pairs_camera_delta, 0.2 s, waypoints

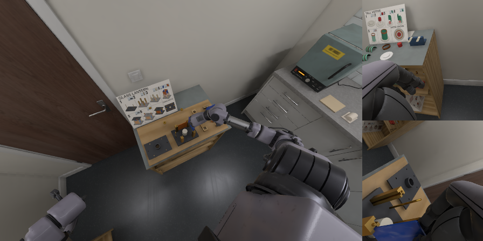R 83 21 851, -25 10 96, -87 42 -27, 0, tips 15 41 124, 21 53 126, 5 53 125, -12 43 55, -28 41 51. L -479 403 537, -25 23 94, 53 -78 33, 96, tips 15 12 123, 26 -105 124, 5 -106 125, -16 -106 122, -40 -102 103. Base. Camera 1822, 0 -47 -88

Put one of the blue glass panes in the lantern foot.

R: position x=+0 y=+10 z=+19 thumb thumb_x=+3 thumb_y=+25 thumb_z=-11 index index_x=-1 index_y=-16 index_z=-7 middle middle_x=+0 middle_y=-11 middle_z=-5 ring ring_x=+0 ring_y=+0 ring_z=+0 little little_x=+0 little_y=-1 little_z=+1 | L: position x=+0 y=+0 z=+0 | base forward=+0 left=+0 turn_left=+0.0
